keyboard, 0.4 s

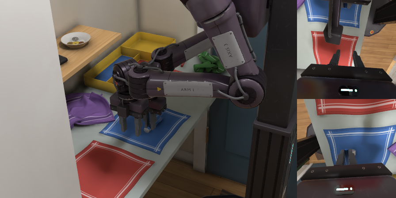R -26 943 1252, 1 100 1, -88 0 48, 13. L -83 853 1112, 0 100 0, 88 0 -48, 40. Base. Camera 995, -2 55 83, 100 3 0

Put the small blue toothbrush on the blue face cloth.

R> a4 f31 s4 x4
